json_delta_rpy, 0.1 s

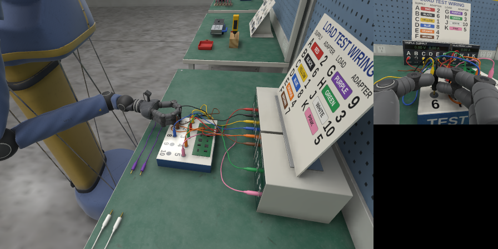R 566 -214 886, 95 -31 -3, -31 -95 0, 3, tips 0 -14 159, 15 10 160, -15 12 160. Base. Camera 640 -906 1416, -5 76 -65, 100 2 -5

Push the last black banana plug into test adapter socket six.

{"arm": {"position": {"x": -0.1, "y": -0.3, "z": -1.6}, "grip": 0.00}}
